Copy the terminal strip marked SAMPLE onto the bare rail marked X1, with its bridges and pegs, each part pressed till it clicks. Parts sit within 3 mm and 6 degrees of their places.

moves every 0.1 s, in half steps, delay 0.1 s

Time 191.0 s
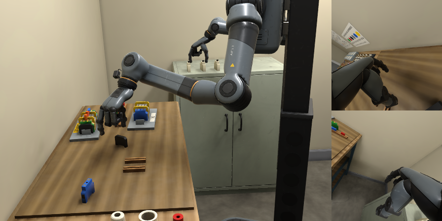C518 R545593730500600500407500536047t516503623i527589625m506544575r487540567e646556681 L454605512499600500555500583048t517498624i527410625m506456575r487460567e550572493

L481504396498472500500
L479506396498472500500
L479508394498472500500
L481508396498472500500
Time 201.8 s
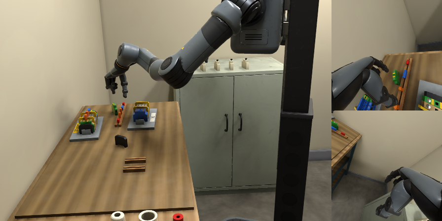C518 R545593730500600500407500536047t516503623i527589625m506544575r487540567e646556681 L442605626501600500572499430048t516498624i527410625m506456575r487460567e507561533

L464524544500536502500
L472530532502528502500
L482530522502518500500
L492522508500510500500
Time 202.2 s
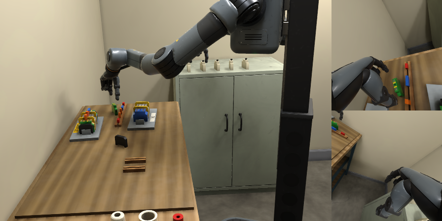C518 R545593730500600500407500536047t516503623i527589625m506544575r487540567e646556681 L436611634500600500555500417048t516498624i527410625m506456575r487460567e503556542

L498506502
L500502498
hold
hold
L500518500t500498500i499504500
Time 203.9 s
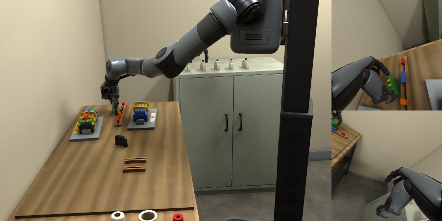C518 R545593730500600500407500536047t516503623i527589625m506544575r487540567e646556681 L436620634500600500554500416028t517486624i526428625m506456575r487460567e505557545

Lt500497500i500503499
Lt501489499i499510498m500500498r500500498
Lt502482497i499517495m500500497r500500497
Lt502480497i499518495
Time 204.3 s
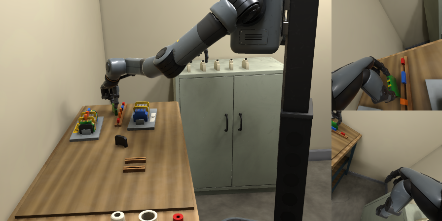C518 R545593730500600500407500536047t516503623i527589625m506544575r487540567e646556681 L436620634500600500554500416025t516485624i526430625m506456574r487460566e505557545

Lt502479496i498520494m500500497r500500497
Lt503479496m500500497r500500497
Lm500500497
L500496500m500500497r500500497
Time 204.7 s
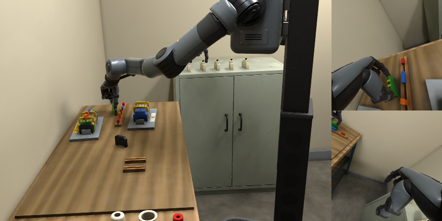C518 R545593730500600500407500536047t516503623i527589625m506544575r487540567e646556681 L436620634500600500554500416024t515483623i526430625m506456570r487460562e505557545

L500476500
L500450498t505480497m500500497r500499497
L502424496500498500500e482482472
L506410490500494500500m500500497r500499498
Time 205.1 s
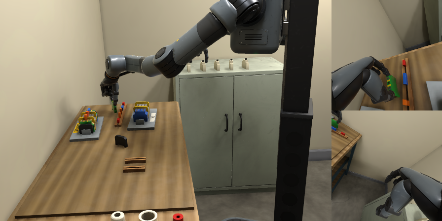C518 R545593730500600500407500536047t516503623i527589625m506544575r487540567e646556681 L436613634500600500554500416024t515484623i526430625m506456567r487459559e503556542

L520426474500482498500
L534456456500468498500
L541478448500462498500m500499499r500499499
L541484448500462500500
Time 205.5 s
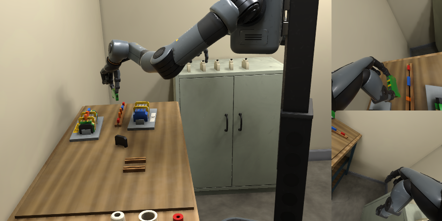C518 R545593730500600500407500536047t516503623i527589625m506544575r487540567e646556681 L441600627500600500568500426024t516484624i526430625m506456564r487459557e505558531

L541490450500462500500
L541494450500462498500
L541498448498462498500
L541500448498462500500
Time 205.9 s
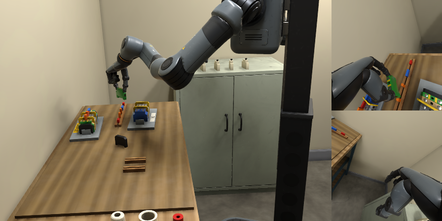C518 R545593730500600500407500536047t516503623i527589625m506544575r487540567e646556681 L449597616500600501586500448025t516484624i526430625m506455564r486458557e512564522

L543500448498462500500
L541500450500462498500e532518476
L541502450500462498500e530516478
L541504450498462498500
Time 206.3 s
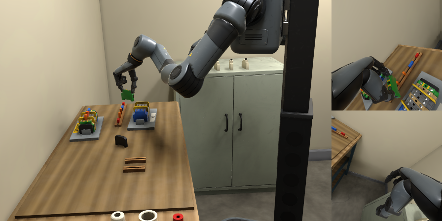C518 R545593730500600500407500536047t516503623i527589625m506544575r487540567e646556681 L458597606500600501597501474025t516484624i526430625m506455564r486458557e519568516

L541506448498462500500
L539508450498462500500
L539512452498464498500
L534516456498466498500
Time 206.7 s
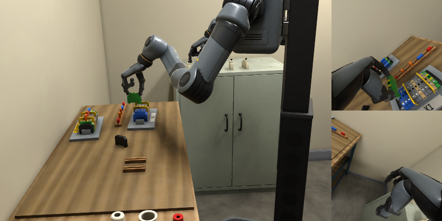C518 R545593730500600500407500536047t516503623i527589625m506544575r487540567e646556681 L466598595499600501600501502025t516484624i526430625m506455564r486458557e527573513

L522526472498478500500
L512534486498490500500
L504524496500496498500
hold
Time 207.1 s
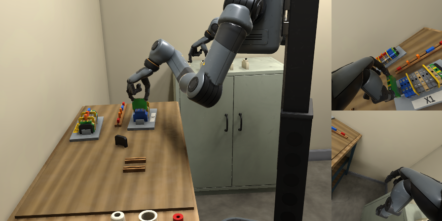C518 R545593730500600500407500536047t516503623i527589625m506544575r487540567e646556681 L470603589500600500599500516025t516484624i526430625m506455564r486458557e531575512

L500502500
hold
hold
hold
L496518502500500502500
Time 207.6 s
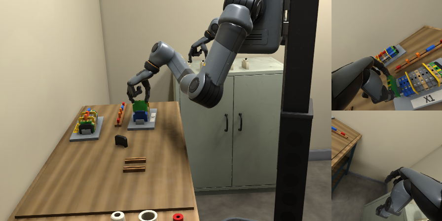C518 R545593730500600500407500536047t516503623i527589625m506544575r487540567e646556681 L470604589500600500599500516025t516484624i526430625m506455564r486458557e531575512

L494536504500498502500e500500500
L496546506500498502500
L498542506
L502536504t505479496
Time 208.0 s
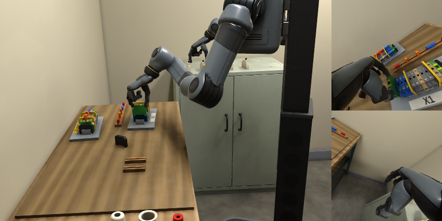C518 R545593730500600500407500536047t516503623i527589625m506544575r487540567e646556681 L469611590499600500599501517025t516484624i526430625m506455564r486458557e532575512

L502528502
L500524502
L500522504
L502522502
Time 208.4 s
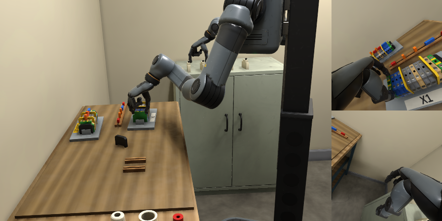C518 R545593729500600500407500536047t516503623i527589625m506544575r487540567e646556681 L469617591498600500599502517025t516484623i526430625m506455564r486458557e533576513

L502532502
L502540502
L504544502t503480496
hold
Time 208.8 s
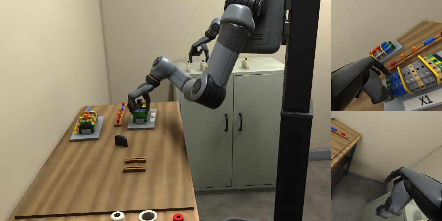C518 R546593729500600500407499535047t516503623i527589625m506544575r487540567e646556681 L469618591496600501598503517025t515484623i526431624m506455564r486458557e534576513

L504540500
L502522500
L500504498e494496496
L500502498
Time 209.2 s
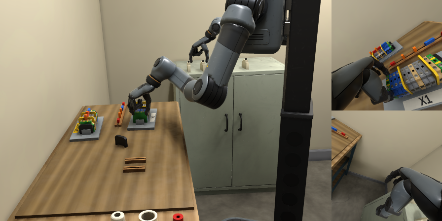C518 R546593729500600500407500536047t516503623i527589625m506544575r487540567e646556681 L469618591497600501598503518024t514484623i526430624m506455564r486458557e533576513

L500502498
hold
hold
L500502500t502484498i499515496
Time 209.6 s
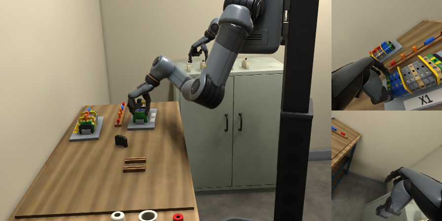C518 R545593730500600500407500536047t516503623i527589625m506544575r487540567e646556681 L469617591498600500598502517025t515484623i526431624m506455564r486458557e533576513

L500496500t501495500i500505499
L500476498t500501500i500499500
L498454492500504498500t500501500i500499500
L490452462500514500500t500502500i500499500
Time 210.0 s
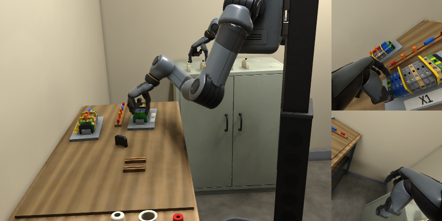C518 R545593730500600500407500536047t516503623i527589625m506544575r487540567e646556681 L469614591499600500599501517026t515485623i526430625m506455564r486458557e532575512

L483470430500526500500t501505500i501492500m500501503r500501503
L475486412500532500500t501509500i501486500m500500506r500501505e513452402
L473494408500534498500t502513500i502482500m500500506r500500506e515442402
L473498410500534498500t501514500i501484500m500500506r500501506e521436408
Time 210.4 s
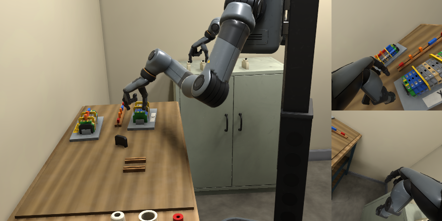C518 R545593730500600500407500536047t516503623i527589625m506544575r487540567e646556681 L465608576499600500600501498037t516491623i527420625m506456568r487459560e535566493

L475502412500534500500t501508500m500500505r500501505e523430416
L475506412500534500500i500495500m500501504
L475508412500534500500
L475514414500532500500r500500501
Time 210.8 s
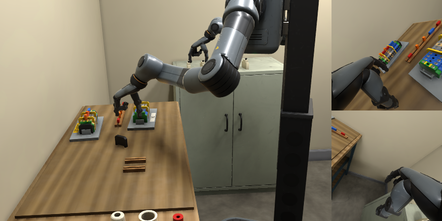C518 R545593730500600500407500536047t516503623i527589625m506544575r487540567e646556681 L460609557500600500596500472054t517502623i528407625m506456574r487460566e539551477

L475522420500528500500m500500501
L481526440500520500500
L488524464500512500500
L496516484500506500500
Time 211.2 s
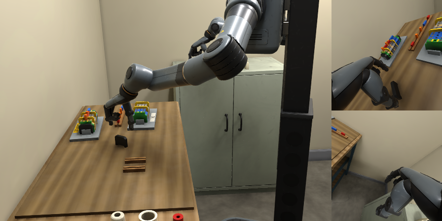C518 R545593729500600500407500536047t516503623i527589625m506544575r487540567e646556681 L455614542500600500589500455054t517502623i528406625m506456575r487460566e540541472

hold
hold
hold
L502516498t500494500i499506500
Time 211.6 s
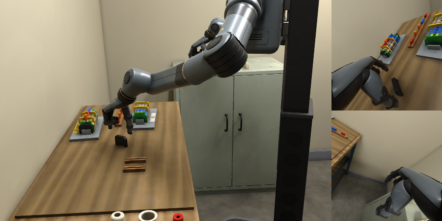C518 R545593730500600500407500536047t516503623i527589625m506544575r487540567e646556681 L455615541500600500588500453054t517502623i528406625m506456575r487460566e540540471

L502530498500498500500
L502534498t500494500i499506500
L500530500t500494500i499506500
L500528500t500494500i499506500
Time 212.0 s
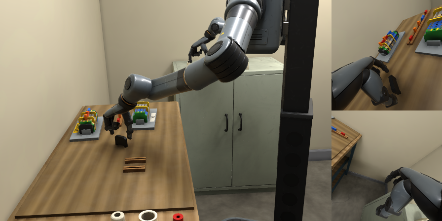C518 R545593730500600500407500536047t516503623i527589625m506544575r487540567e646556681 L455622541500600500589500454043t517495623i527413625m506456575r487460566e541545473

L500524500t500495500i499505500
L500514500t500496500i500505500
Lt500497500i500505500
Lt500497500i500505500
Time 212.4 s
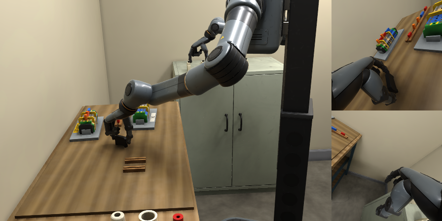C518 R545593730500600500407500536047t516503623i527589625m506544575r487540567e646556681 L455625541500600500589500454034t517489623i527420625m506456575r487460566e541547474

Lt500497500i500505500
Lt500497500i500505500
Lt500494500i499506499
Lt501479497i498520495m500500497r500500498
Lt503465492i497532489r500500497
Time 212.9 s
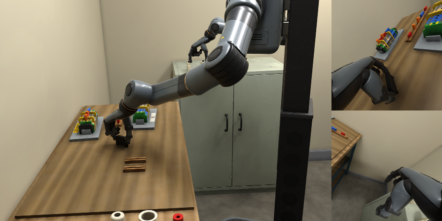C518 R545593730500600500407500536047t516503623i527589625m506544575r487540567e646556681 L455625541500600500589500454031t516488623i526424625m506456575r487460566e541547474

Lt504461489i497535487m500500497
Lt506460489i497537486m500500497r500500497
Lt508461489m500500497r500500497
Li497538486m500500497
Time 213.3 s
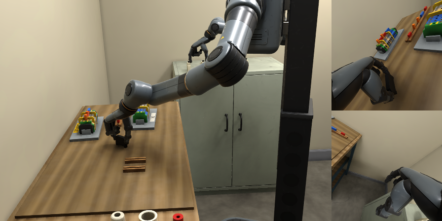C518 R545593730500600500407500536047t516503623i527589625m506544575r487540567e646556681 L455625541500600500589500454028t512485623i526425624m506456571r487459563e541547474

Lt510461489i497537486m500500497r500500497
hold
L500496500m500500497r500499497
L502476502
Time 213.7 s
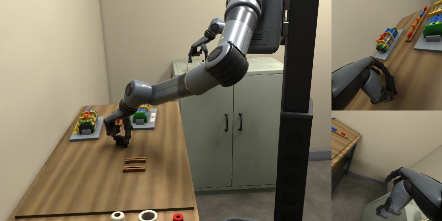C518 R545593730500600500407500536047t516503623i527589625m506544575r487540567e646556681 L455625541500600500589500454028t513486623i526425625m506456567r487459559e541547474

L502452506500498500500t509460488m500500497r500499498
L508434522500492500500
L516426544500482498500
L523434568500474498500t510460488m500499499r500499499e490524516
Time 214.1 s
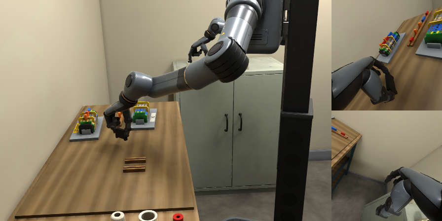C518 R545593729500600500407500536047t516503623i527589625m506544575r487540567e646556681 L456614544500600500591500458028t514485623i526425625m506456564r487458557e541544473

L527446584500468500500e482550536
L531462592498464500500e475570554
L531476594500462500500e469576570
L531486594500462500500
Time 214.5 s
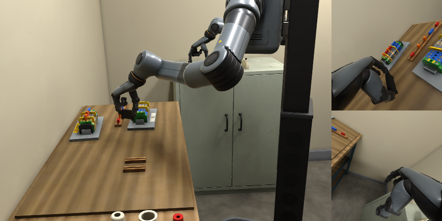C518 R545593730500600500407500536047t516503623i527589625m506544575r487540567e646556681 L462604562500600500598500482029t516486623i526425625m506455563r486457556e537557483

L531494592500464500500
L529504588498466500500
L527512580498468498500
L517524552500480498500
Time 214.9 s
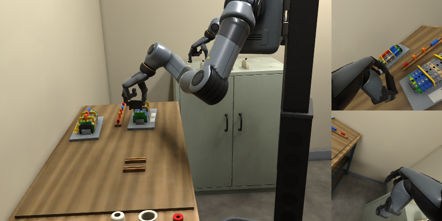C518 R545593730500600500407500536047t516503623i527589625m506544575r487540567e646556681 L469603581500600500600500508029t516486624i526425625m506455563r486457556e531571504

L508532522500492500500e498510522
L504524504
hold
hold
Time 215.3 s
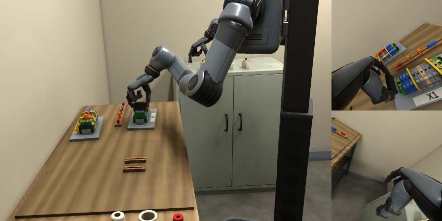C518 R545593730500600500407500536047t516503623i527589625m506544575r487540567e646556681 L471608586500600500599500515029t516486624i526425625m506455563r486457556e530572507

hold
hold
L498514502500498500500
L496528502502496502500
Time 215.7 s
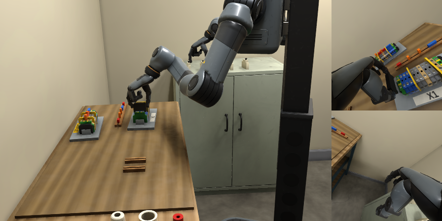C518 R545593730500600500407500536047t516503623i527589625m506544575r487540567e646556681 L471608586500600500599500515029t516486624i526425625m506455563r486457556e531572507

L496532506
L498526506
L500520506500500500500
L502518502
